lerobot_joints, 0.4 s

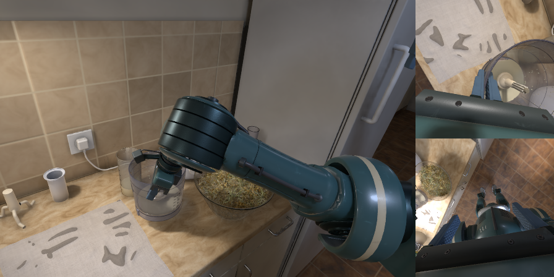R joints 163 2 -112 63 -17 111 -120, 288 14 1493, 0 0 -100, 0 -100 0, 110. L joints 29 126 -63 114 -97 53 -75, 220 635 1069, 1 39 -92, 99 12 6, 6. Torso joints 505. Camera -305 465 1596, 86 4 -52, 10 -99 9
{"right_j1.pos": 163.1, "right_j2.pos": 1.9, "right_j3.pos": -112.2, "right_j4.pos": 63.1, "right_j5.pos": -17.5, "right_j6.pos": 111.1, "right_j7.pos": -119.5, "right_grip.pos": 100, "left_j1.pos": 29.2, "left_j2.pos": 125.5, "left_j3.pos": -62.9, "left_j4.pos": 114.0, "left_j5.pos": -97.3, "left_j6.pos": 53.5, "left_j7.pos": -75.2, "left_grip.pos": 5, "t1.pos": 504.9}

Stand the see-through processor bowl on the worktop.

{"right_j1.pos": 163.1, "right_j2.pos": 2.1, "right_j3.pos": -112.2, "right_j4.pos": 63.2, "right_j5.pos": -17.5, "right_j6.pos": 111.0, "right_j7.pos": -119.5, "right_grip.pos": 100, "left_j1.pos": 28.8, "left_j2.pos": 120.3, "left_j3.pos": -67.7, "left_j4.pos": 113.3, "left_j5.pos": -105.2, "left_j6.pos": 49.7, "left_j7.pos": -68.7, "left_grip.pos": 0, "t1.pos": 505.0}
